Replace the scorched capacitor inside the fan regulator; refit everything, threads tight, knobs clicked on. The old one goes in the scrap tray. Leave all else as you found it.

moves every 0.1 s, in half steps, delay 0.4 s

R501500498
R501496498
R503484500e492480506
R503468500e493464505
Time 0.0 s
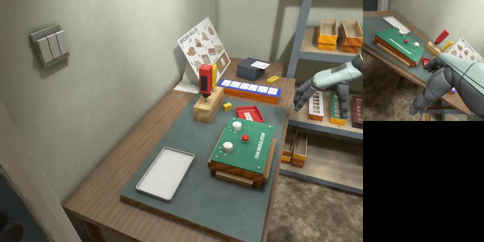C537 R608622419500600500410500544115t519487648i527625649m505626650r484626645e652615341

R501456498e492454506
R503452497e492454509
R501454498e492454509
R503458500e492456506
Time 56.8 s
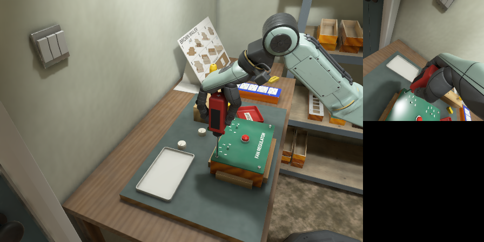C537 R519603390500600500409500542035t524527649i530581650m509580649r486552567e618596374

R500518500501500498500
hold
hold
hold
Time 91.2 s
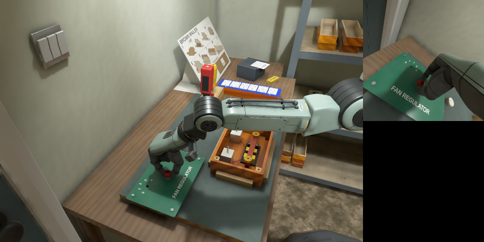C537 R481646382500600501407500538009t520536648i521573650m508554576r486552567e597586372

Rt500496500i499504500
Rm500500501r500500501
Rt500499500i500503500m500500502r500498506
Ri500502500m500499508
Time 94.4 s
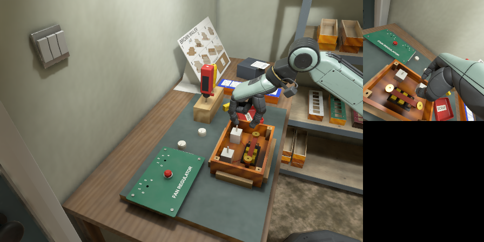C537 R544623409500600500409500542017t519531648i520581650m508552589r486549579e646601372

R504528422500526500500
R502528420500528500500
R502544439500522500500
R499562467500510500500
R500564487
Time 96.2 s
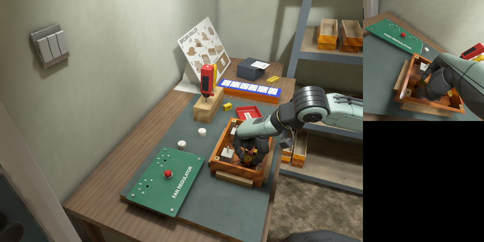C537 R544643389500600500421500562013t520533648i521578650m508552589r486549579e655601370

Rt501512497i502488496m500500497r500500497
Rt502519494i503482493m500500496
Ri503483494r500500496
R500498500500492500500t502518494i503482494m500500496r500500497
R498498499500478500500m500500496r500500497
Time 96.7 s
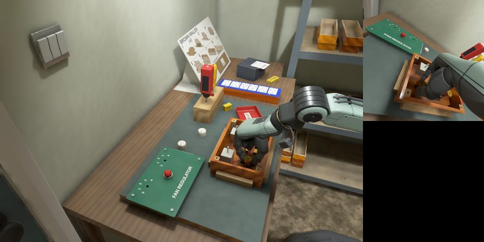C537 R544643389500600500421500562010t520535649i521575650m508552589r486549579e655601370

R498498499500470500500m500500496r500501497
R500498500499468502500t502518495m500500496r500501497
R500498500499468502500
R500498500500468500500m500500496r500501497
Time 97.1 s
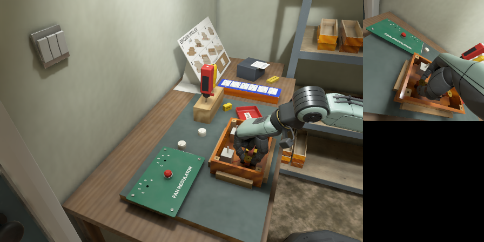C537 R544643389501600500420500560007t520537648i522574650m508552585r486549575e656601370

R500500500500470500500
R500498500500470500500m500501497r500501497
R500498500500478500500
hold
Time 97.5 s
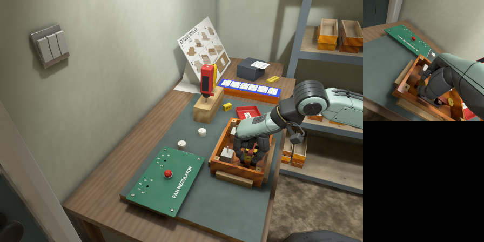C537 R544643389500600500408500539007t519537648i522574650m508552580r486550572e658600369

hold
Rt503516495i502484495r500501499
Rt501507498i501493498
Rt500499500i501500500r500500501
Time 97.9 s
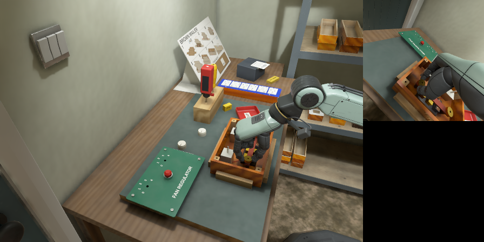C537 R544643389500600500402500519008t519537648i522574650m508553576r486551568e657600369

R498498496500510500500i500501500r500499501
R496496489500522500500
R486498486500530500500t500501500
R477500491500532500500
R490500521500522500500
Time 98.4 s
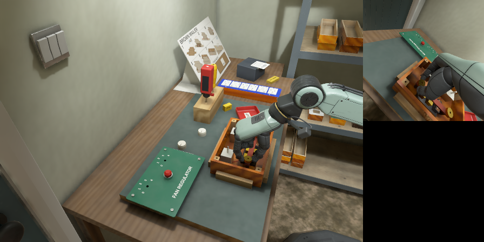C537 R544643389500600500402500520010t519535648i522575650m508553576r486552568e657600369

R518500560
R534500547t497506498
R536498501t497509498
R515500455t500502500i500501500m500501504r500499504
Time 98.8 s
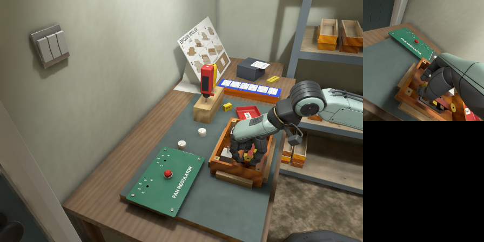C537 R541642387500600500408500540013t520532649i521575650m508553576r486551568e655601370

R481500426t500499500i499502500m500499505r500499506
R465502449m500499504r500499506
R465502501i501493499m500500502r500499504
R487500549t500499501i500498500m500500503r500499504
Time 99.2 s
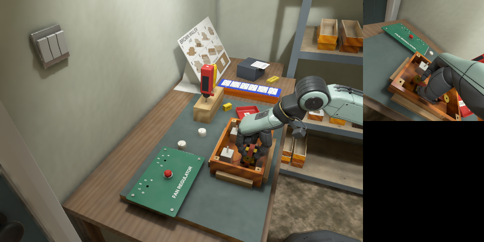C537 R547642392500600500409500542009t519537648i521576650m508553576r486551568e660600369

R520500575i500499500r500499504
R537498550i500501500m500500503
R534498500t496508499m500500503
R512502452t500502499
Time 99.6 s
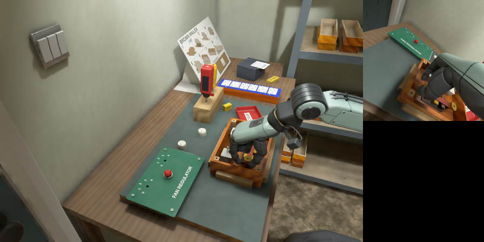C537 R541642386500600500409500542012t520534648i521577650m508553581r486549575e655601370

R481500426m500500503r500500501
R466502453m500500503
R466502503i500494499
R488498548i500498500m500500502
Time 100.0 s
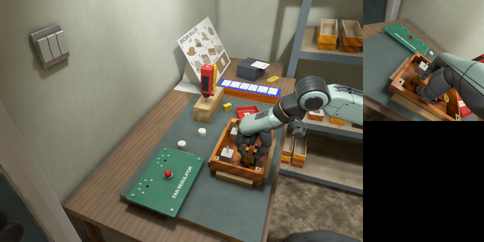C537 R547642391500600500409500542011t519535649i521578650m508553585r486548579e659600369

R519498574
R535500548t496503500
R534498500t496507499
R513500454t499502500m500500501
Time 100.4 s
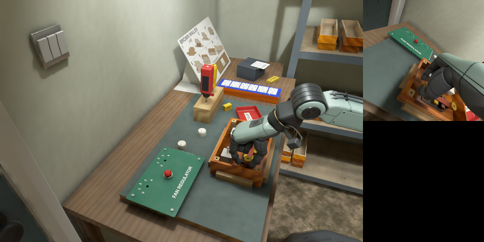C537 R541642386500600500409500541012t521534648i521577650m508552588r486548580e655601370

R481500426
R465502452
R466502503
R488500548
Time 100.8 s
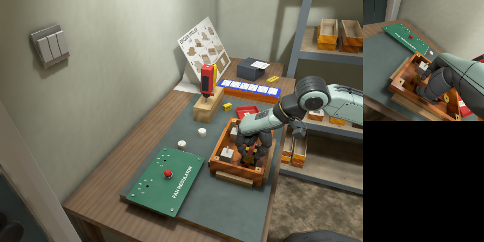C537 R547642392500600500409500542011t519535649i521577650m508552589r486548580e659600369

R520500572
R534498550
R534498500t496507499
R512502452t500502500
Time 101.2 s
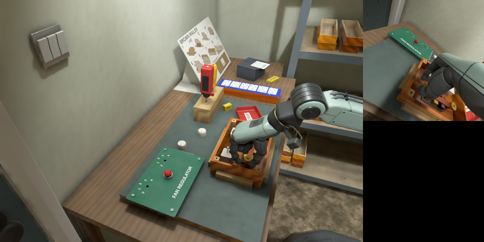C537 R541642385500600501409500542011t519535649i521577650m508552590r486548580e655601370

R481500426
R466500450t501499500
R466502503
R487500549
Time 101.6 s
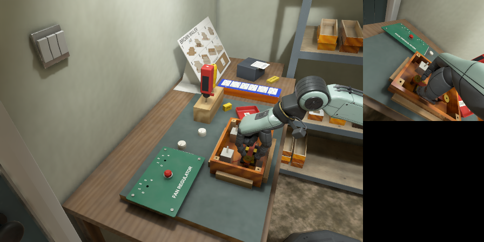C537 R547642391500600500409500542011t519535649i521577650m508552590r486548580e659600369

R519498574
R535498548t496503499
R534498500t495508498
R513502454t499502500
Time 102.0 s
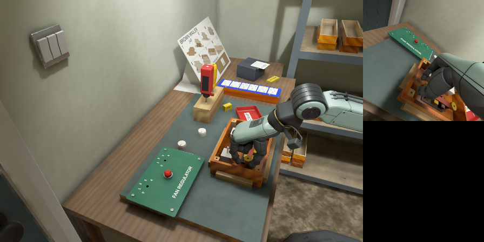C537 R541642386500600500409500541012t521534649i521577650m508552590r486548580e655601370

R481500426
R466500450
R467502501
R487500549
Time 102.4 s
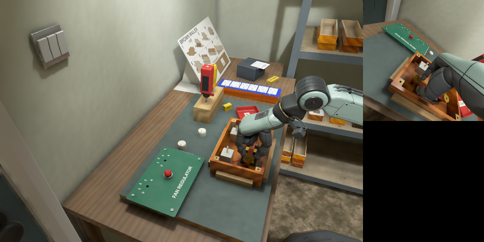C537 R547642392500600500409500542011t519535648i521577650m508552590r486548580e659600369

R519498574
R525498560
R509498529t496507498
hold
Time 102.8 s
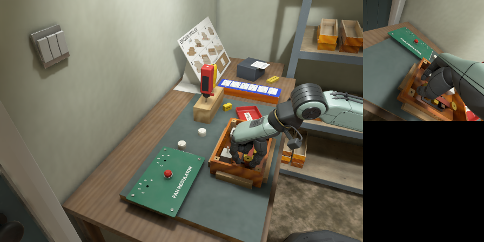C537 R541642386500600500409500541012t520534649i521577650m508552590r486548580e655601370

Rt500500499
Rt501499500
hold
R507500495
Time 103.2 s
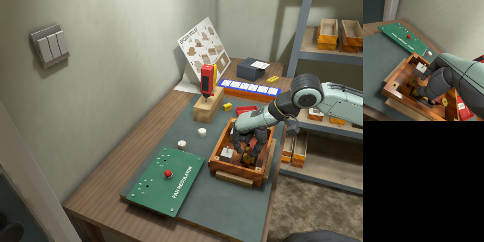C537 R545642396500600500409500541011t519535649i521577650m508552590r486548580e656601369

R518500479
R519500459
R496500436
R472500437
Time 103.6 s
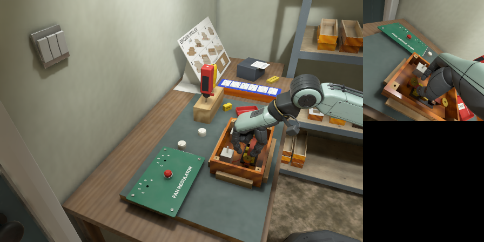C537 R545642396500600500409500541011t519535648i521577650m508552590r486548580e656601369

R464502477
R472500526
R504500564
R528498566t499501500
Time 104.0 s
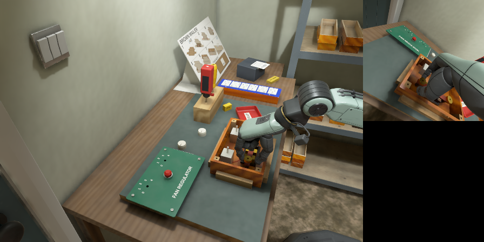C537 R545642385500600501409500542014t520535648i520583651m508552590r486548580e660600369

R536498528
R526500475t498505500
R496500436t500501500
R472500434
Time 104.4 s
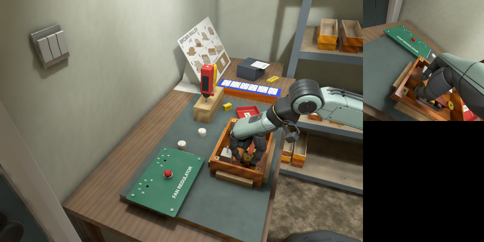C537 R543643392501600500409501541017t523529650i521577650m508552590r486548580e655601370

R464502475
R472500526i500497499
R504500564
R530498567i500501500
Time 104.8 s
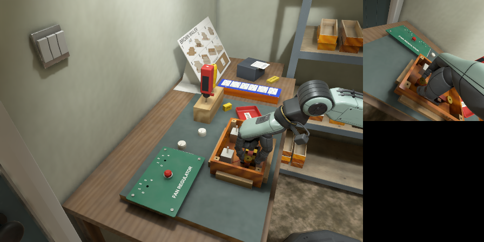C537 R545642386500600500409500542013t519535649i520582651m508552590r486548580e660600369

R536498528t494507498i500501500
R526500475
R496502436t500501500
R472500434
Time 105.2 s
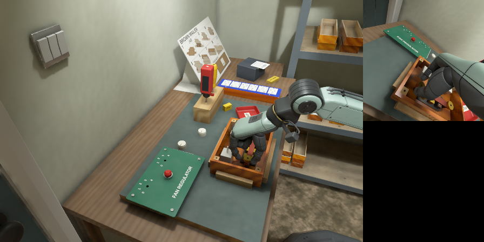C537 R543643392501600500409501541017t523529650i521577650m508552590r486548580e655601370

R464502475i501494499
R474500525
R504500564i500499500
R530498567
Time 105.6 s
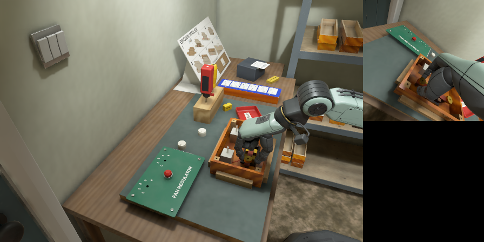C537 R545642386500600500409500542013t519535648i520582651m508552590r486548580e660600369

R536498528t494506498
R525500474t497504499
R496500436t499501500
R472500434
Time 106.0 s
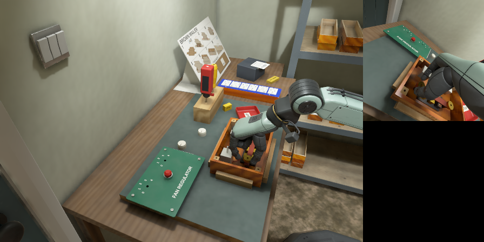C537 R543643392501600500409501541017t523529650i521577650m508552590r486548580e655601370

R464502475t501500500
R475500526
R504500564
R528498566
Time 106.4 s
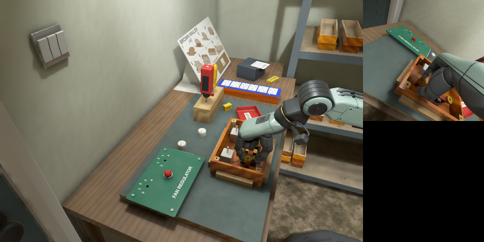C537 R545642386500600500409500542013t519535649i520582651m508552590r486548580e660600369

R536498528t494506499
R526500475
R496500436
R472500434
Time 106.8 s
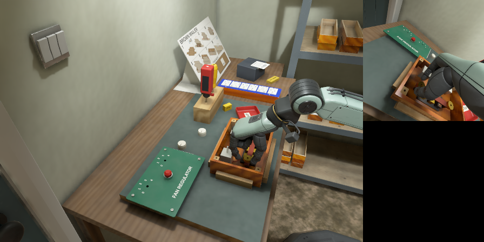C537 R543642392501600500409501541017t523529650i521578650m508552590r486548580e655601370

R464502475t501500500
R472500526i500497499
R504500564i500499500
R530500567
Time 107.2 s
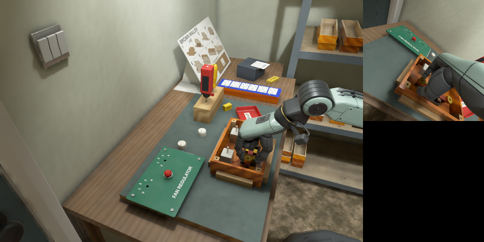C537 R545642386500600500409500542013t519535649i520582651m508552590r486548580e660600369

R536498528t493506499
R526500475t497504499
R496500436t499501500
R470500433t501500500
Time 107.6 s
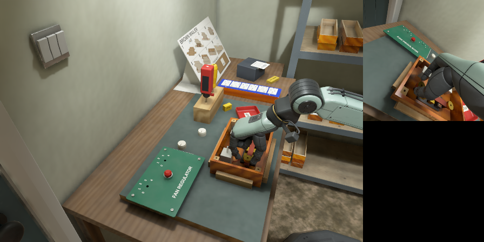C537 R543642392501600500409501541017t524529650i521577650m508552590r486548580e655601370

R464502475
R475500526
R504500564
R524498570
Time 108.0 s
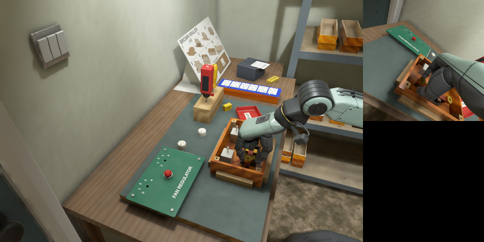C537 R546642388500600500409500542013t519535649i520583651m508552590r486548580e660600369

R520498548t494506499
Rt497505499
Rt499501500
hold
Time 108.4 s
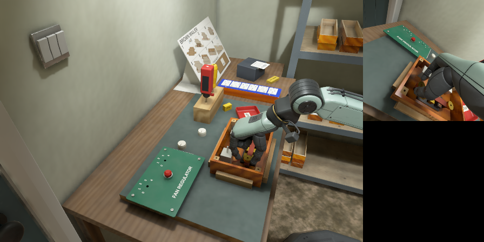C537 R543643392501600500409501541017t523529650i521577650m508552590r486548580e655601370

Rt501500500
hold
R512500489
R523500470
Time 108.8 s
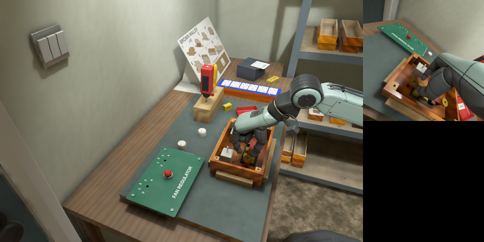C537 R544642396500600500409500541011t519535649i521577650m508552590r486548580e656601369

R508500447
R483500428
R466502453
R466502503i501494499
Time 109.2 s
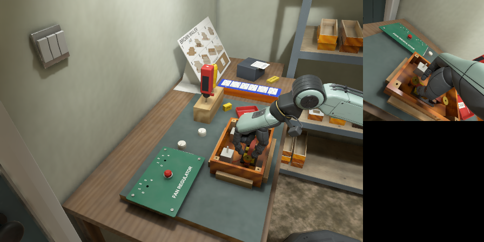C537 R546642394500600500409500542011t519535649i521577650m508552590r486548580e658600369

R485498548
R519498574i500500499
R535498551i500501500
R534498500t495507498i500501500
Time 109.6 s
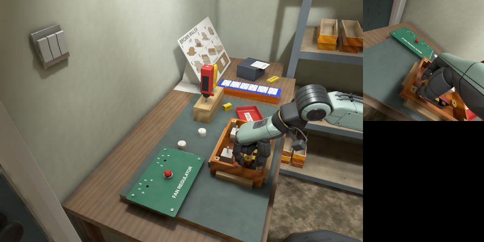C537 R542642384500600501409500541011t520535649i521578650m508552590r486548580e657600370

R512502452t499502499
R480500425
R465500452
R466502503i500494499
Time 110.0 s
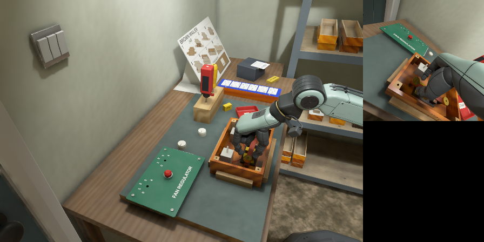C537 R545642394500600500409500541013t520533649i521577650m508552590r486548580e657600369

R487500549t500499501i500498500
R519498574
R537498550
R534498500t496508498
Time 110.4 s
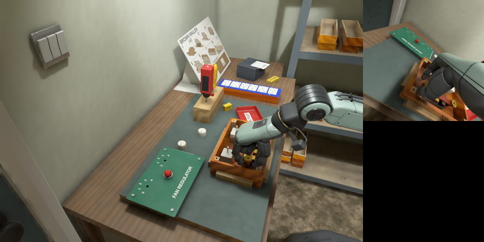C537 R542642384500600501409500541011t519535648i521578650m508552590r486548580e657601370

R513502454t499503499
R481500426t500501500
R465502452
R466502503
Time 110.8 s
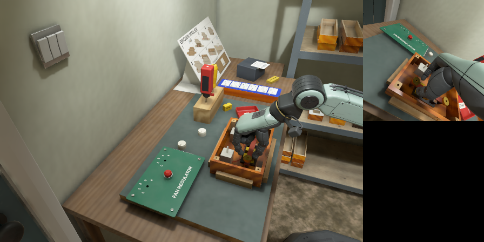C537 R546642394500600500409500542012t519533649i521577650m508552590r486548580e657600369

R488498548
R520498572
R534498550
R534498500t496507498
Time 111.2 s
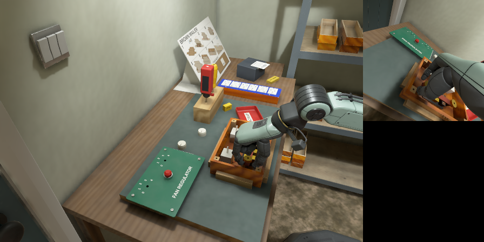C537 R542642384500600501409500541011t519535649i521578650m508552590r486548580e657601370

R513502454t499502499
R481500426
R465502452t500499500
R466502503
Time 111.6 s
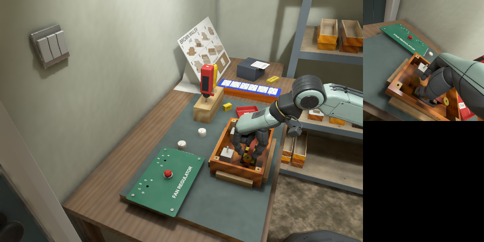C537 R546642394500600500409500542012t520534649i521577650m508552590r486548580e657600369

R488498548
R520498572
R534498550
R534498500t497507499
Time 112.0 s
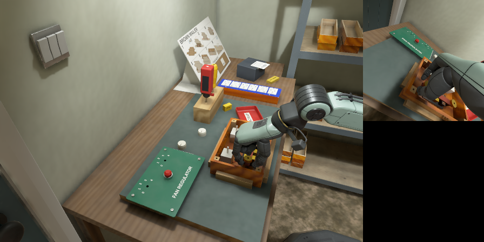C537 R542642384500600501409500541011t519535648i521578650m508552590r486548580e657601370

R512502452t500502500
R481500426
R466502450i500498499
R466502503i500495499
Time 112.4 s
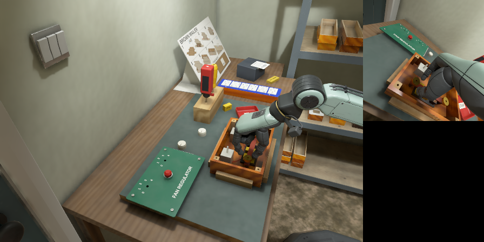C537 R546642394500600500409500542012t519534649i521577650m508552590r486548580e657600369

R487498549i500499500
R519498574
R535500548
R534500497t498506499
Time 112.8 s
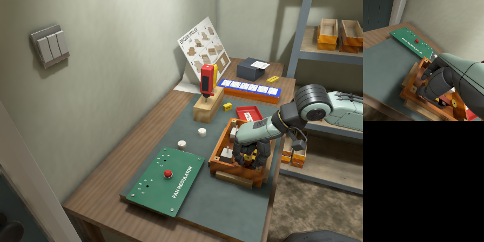C537 R542642384500600501409500541011t519535649i520578650m508552590r486548580e657600370

R512502452
R481500426t500501500
R475498452t500499500
R488496505t500499500
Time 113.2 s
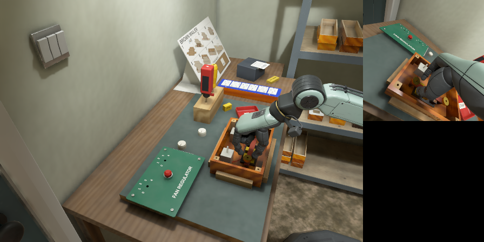C537 R546642394500600500409500541012t520534649i521577650m508552590r486548580e657600369

R497496531
R505498528
R507498516
hold
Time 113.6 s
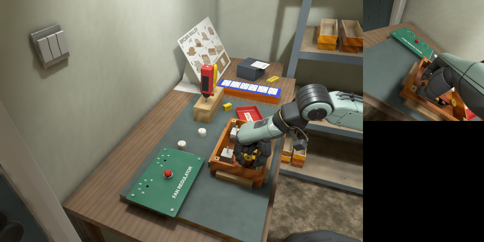C537 R543642384500600501409500541011t519535649i521578650m508552590r486548580e658600370

hold
hold
Rt500501500i500499500
Rt500504500i500495500
